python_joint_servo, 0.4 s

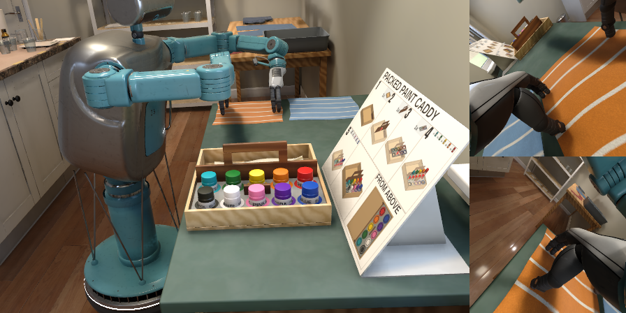R joints 106 -7 -92 96 84 -52 8, 354 205 22, 0 0 -100, -13 99 0, 70, tips 15 5 125, 21 89 126, 4 89 126. L joints 102 58 -85 94 115 -65 -52, 550 231 21, 0 0 -100, -13 99 0, 70, tips 15 -4 125, 21 -89 125, 4 -89 125. Torso joints 138. Base. Camera 692 -1256 518, -19 89 -42, 98 17 -7
right.servo_j([1.849, -0.129, -1.602, 1.681, 1.464, -0.906, 0.135])
right.gripper.move(0.070)
right.move_thumb(0.015, 0.005, 0.125)
right.move_index(0.021, 0.089, 0.126)
right.move_middle(0.004, 0.089, 0.126)
left.servo_j([1.774, 1.004, -1.489, 1.647, 2.014, -1.143, -0.913])
left.gripper.move(0.070)
left.move_thumb(0.015, -0.004, 0.125)
left.move_index(0.021, -0.089, 0.125)
left.move_middle(0.004, -0.089, 0.125)
torso.move(0.138)
base.move(0.000, 0.000, 0.000)

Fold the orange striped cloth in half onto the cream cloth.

right.servo_j([1.835, -0.129, -1.614, 1.679, 1.450, -0.897, 0.135])
right.move_thumb(0.015, 0.004, 0.125)
right.move_middle(0.004, 0.090, 0.126)
left.servo_j([1.759, 1.003, -1.491, 1.645, 2.009, -1.131, -0.921])
left.move_index(0.021, -0.090, 0.125)
